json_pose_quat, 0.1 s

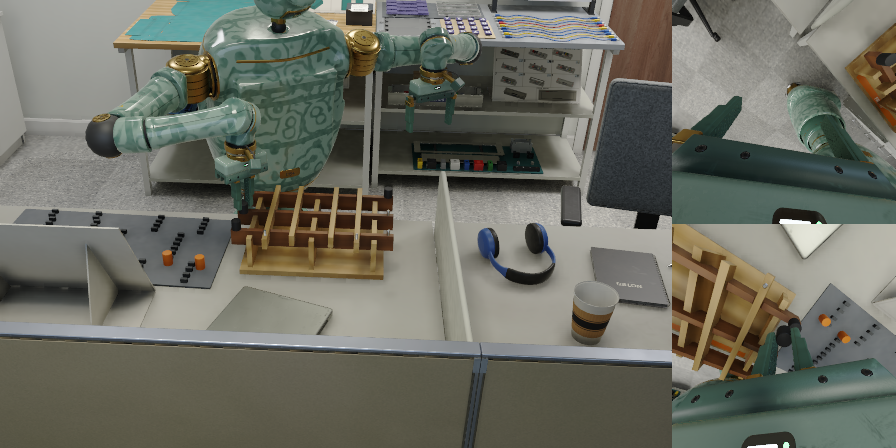R 418 -228 177, -1 -1 -100, 24 -97 0, 20. L 333 326 234, 0 0 -100, 0 -100 0, 110. Base. Camera 1801 -698 1007, -76 39 -52, 45 89 1
{"right": {"position": [0.418, -0.228, 0.177], "rotation": [0.003, 0.993, 0.119, -0.007], "gripper": 0.020}, "left": {"position": [0.333, 0.326, 0.234], "rotation": [0.001, -1.000, 0.000, 0.000], "gripper": 0.110}, "base": [0.000, 0.000, 0.000]}

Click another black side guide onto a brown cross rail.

{"right": {"position": [0.436, -0.172, 0.177], "rotation": [0.001, 0.992, 0.124, -0.003], "gripper": 0.000}, "left": {"position": [0.333, 0.327, 0.234], "rotation": [0.000, -1.000, -0.001, 0.000]}}
